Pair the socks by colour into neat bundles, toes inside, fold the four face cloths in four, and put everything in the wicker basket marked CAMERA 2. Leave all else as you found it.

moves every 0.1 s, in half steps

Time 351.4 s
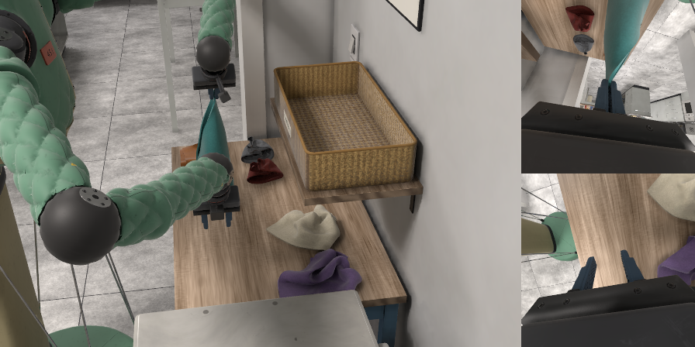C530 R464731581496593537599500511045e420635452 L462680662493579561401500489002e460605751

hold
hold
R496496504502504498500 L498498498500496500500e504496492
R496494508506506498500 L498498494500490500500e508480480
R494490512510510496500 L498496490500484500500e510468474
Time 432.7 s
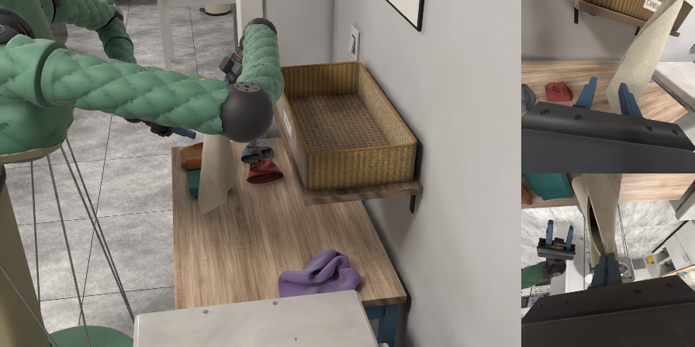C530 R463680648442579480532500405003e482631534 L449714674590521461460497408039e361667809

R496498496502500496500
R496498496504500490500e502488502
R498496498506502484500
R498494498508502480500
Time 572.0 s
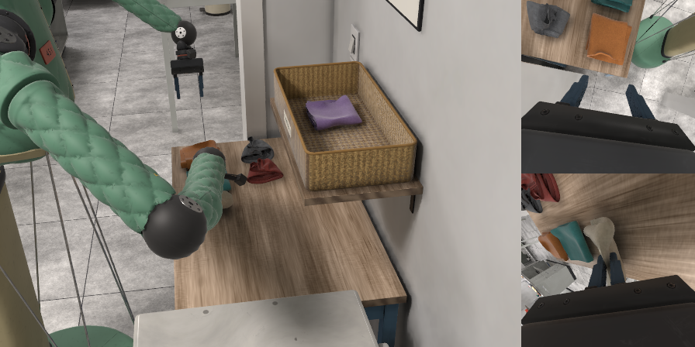C530 R456749641494583555509555417009e450666490 L435727764505591458401500489068e328614822

R502444506
R506440506496500500500e524468512
R510436506496500500500e528462514
R514432506496500500500
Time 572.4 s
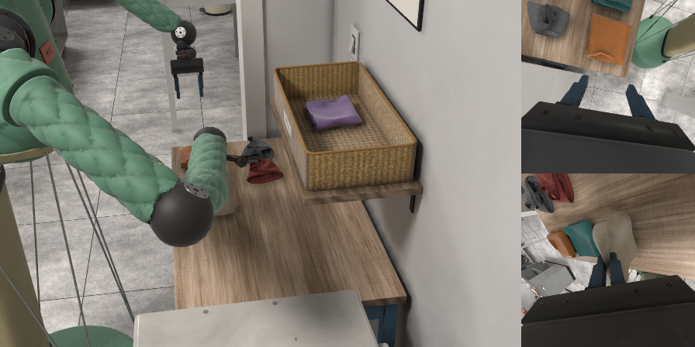C530 R458736643494585552509553416009e454660491 L435727763505591458401500489068e328613822

R516436504496500500500
R512444502496500500500
R508456500
R504476498498500500500
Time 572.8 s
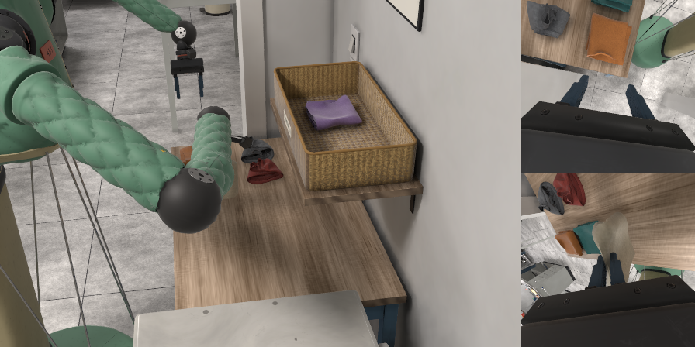C530 R461725644494586550509551414009e457654492 L435727764505591458401500489068e328614822

hold
hold
hold
hold
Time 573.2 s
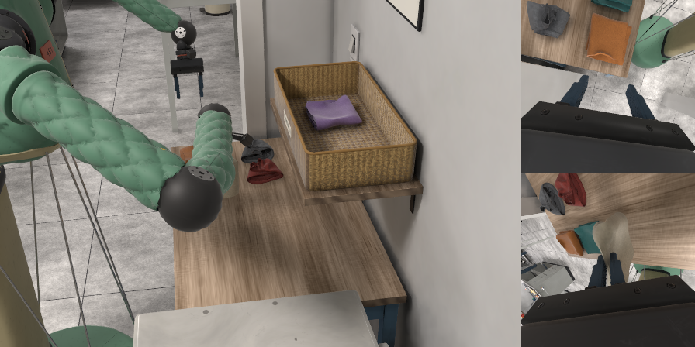C530 R461724644494587550509550414009e458653492 L435727763505591458401500489068e328614822

hold
hold
hold
hold
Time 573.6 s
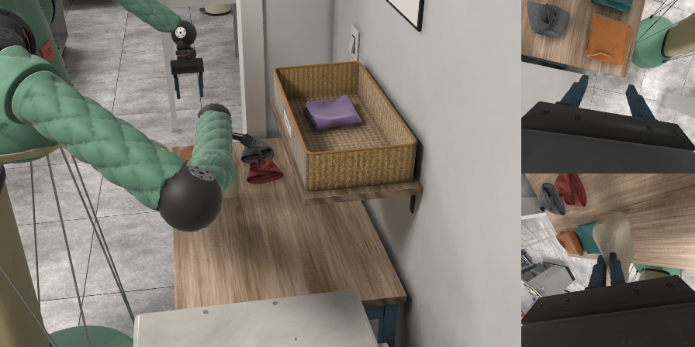C530 R461724644494587550509550414009e458653492 L435727764505591458401500489068e328614822

R498498498
hold
hold
hold
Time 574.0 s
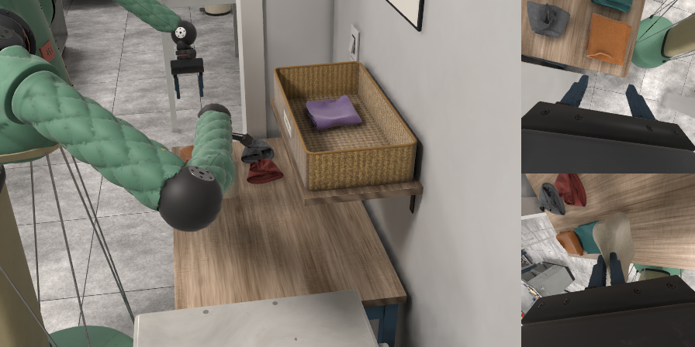C530 R461724644494587550509550414009e458653492 L435727764505591458401500489068e328614822

hold
hold
hold
hold
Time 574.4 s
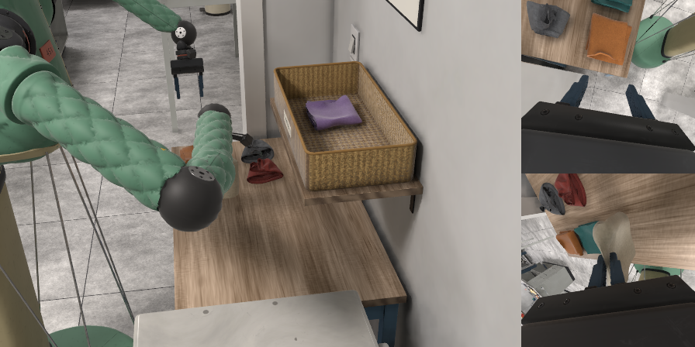C530 R461724644494587550509550414009e458653492 L435727764505591458401500489068e328614822

hold
hold
hold
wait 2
R502478498
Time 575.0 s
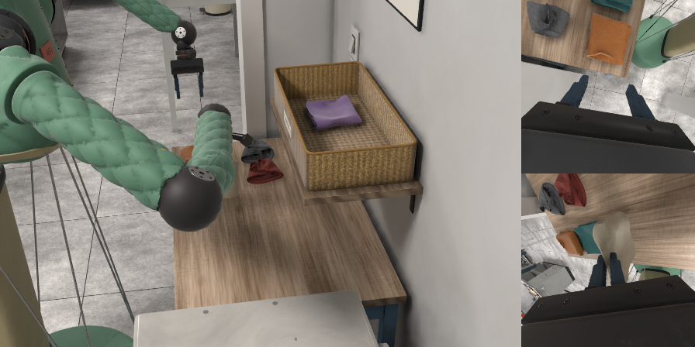C530 R461724644494587550509550414009e458653492 L435727763505591458401500489068e328614822

R506456498502500500500
R510432496e512462496
R512416496504500500500e512454494
R516404498504500500500e512452496
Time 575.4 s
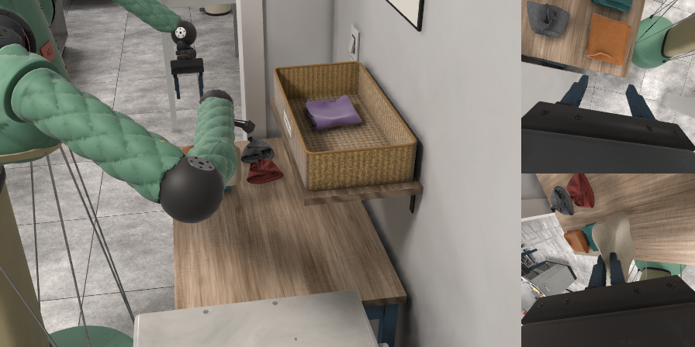C530 R464711643495586551509552415009e459646490 L435727763505591458401500489068e328614822

R518404498504500502500e510454494
R518406498506500502500e508456496
R518404498e508458496
R518402498506500500500e508456500
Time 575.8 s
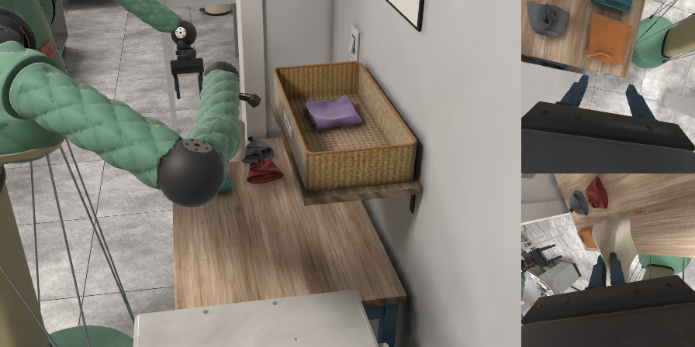C530 R468692643494584554509554416009e460636488 L435727764505591458401500489068e328614822

R518402498
R518400498506500500500
R518398498506500500500
R518396498506500502500e506460500
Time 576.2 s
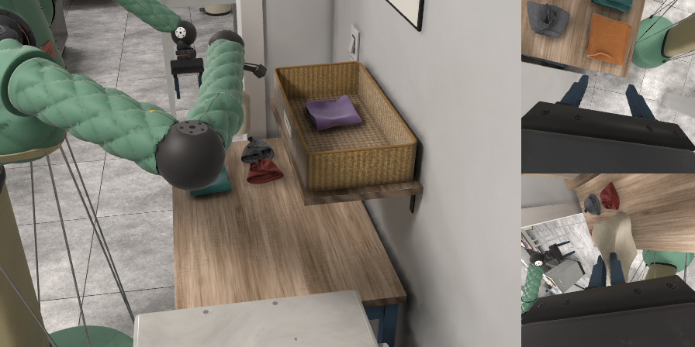C530 R472671643494582557509557418009e461627487 L435727764505591458401500489068e328614822

R520396498506500502500e508454506
R522398498506500500500
R522402498506500500500
R526408500506500500500
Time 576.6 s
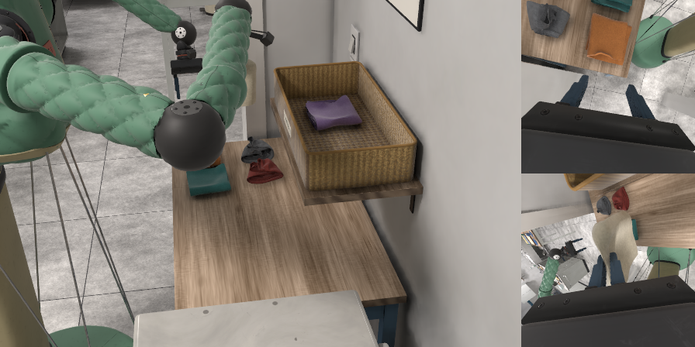C530 R477650643494580559509560420009e461618486 L435727764505591458401500489068e328614822

R532412502
R544420502e516472522 Le512506502
R556426504e518472526 Le512506500
R566444506e522484532
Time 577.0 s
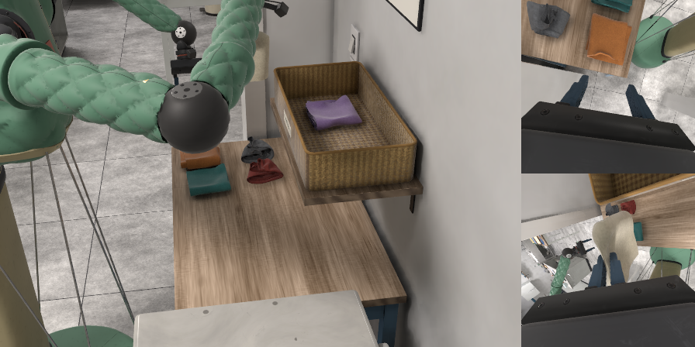C530 R487633644493580560509561421009e464611489 L435727763505591458401500489068e328613822

R574466508500500500500e524492536
R582484508498500500500e528498544
R586490510494500498500e532496552
R586492510494500498500e530492550
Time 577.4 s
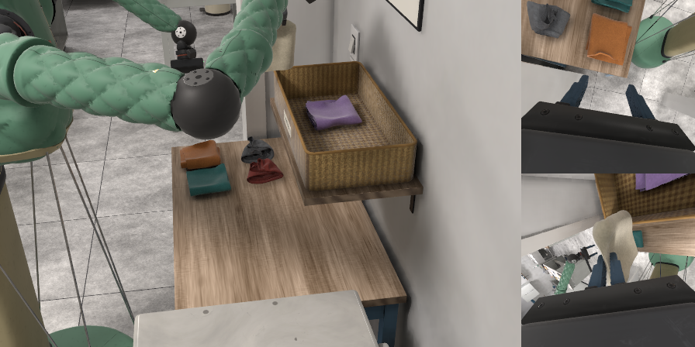C530 R505628647493581558509559419009e468608497 L435726764505591458401500489068e328613822

R588498510494500498500
R586500510490502498500
R584504510488502498500
R580512512486500498500e532490568
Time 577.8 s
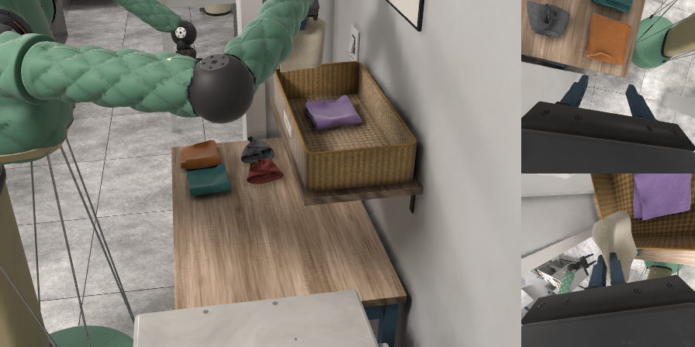C530 R523629650493585553509553416009e474607508 L435727764505591458401500489068e328613822

R574522510484500496500e530490568
R558528508484500496500e526488564
R540532504484502496500
R524532502484502496500
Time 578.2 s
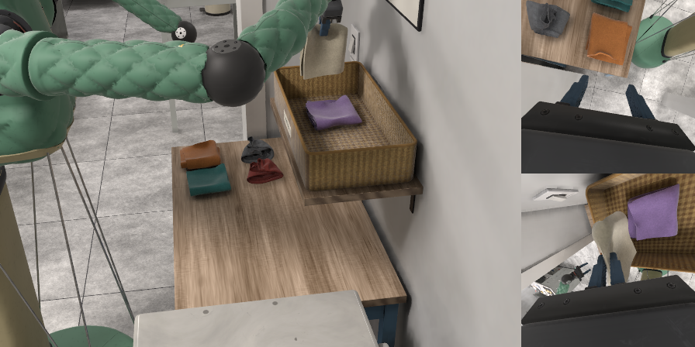C530 R537635652495590543510544411009e478604518 L435727764505591458401500489068e327614822

R516538502484500498500
R510550502484500498500
R508552500486500498500
R504546500488500498500
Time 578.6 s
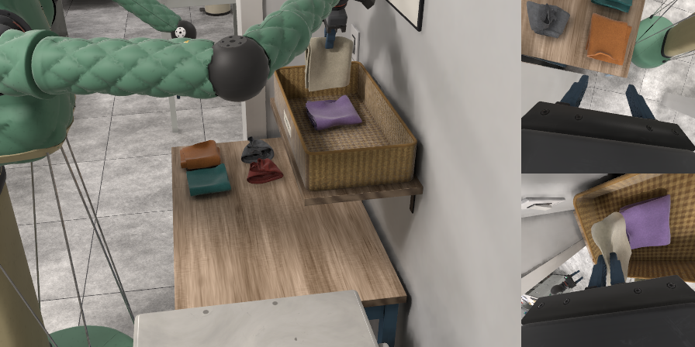C530 R540645653496594533510534406008e481605524 L435727763505591458401500489068e327614822

R500532498490500498500
R498514496
hold
hold
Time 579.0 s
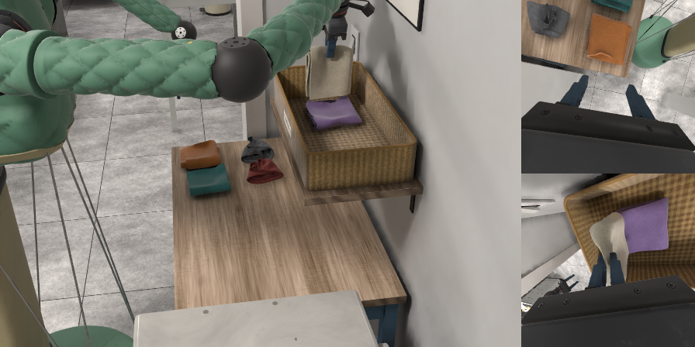C530 R540650653497596529511530405008e481606525 L435727764505591458401500489068e327614822

hold
R498498498
hold
hold
